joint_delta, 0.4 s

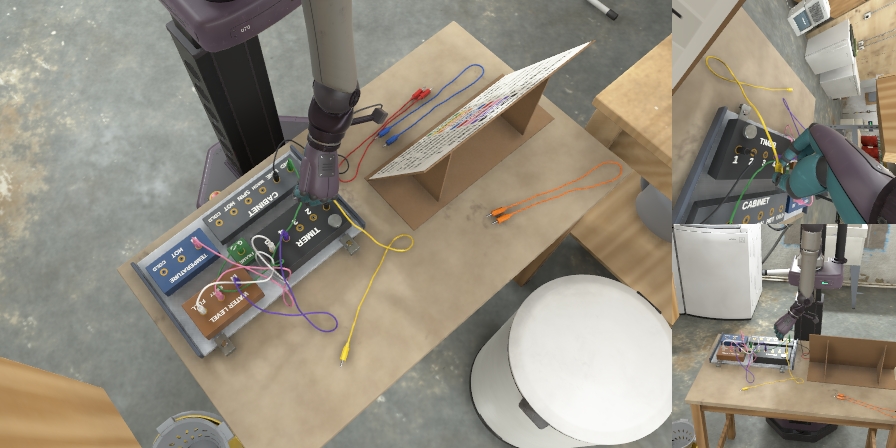R joints -4 52 -3 123 74 -32 -57, 400 -106 123, -36 -34 -87, 87 -45 -18, 1, tips 14 34 125, 16 56 126, 7 45 63, -10 43 56, -22 42 51. Torso joints 862. Base. Camera 845 -332 1149, -33 21 -92, 63 77 -5

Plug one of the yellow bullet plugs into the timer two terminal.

R610398486518395726380499t501511497i502488496m500500500r500501500l501500501 B500500500
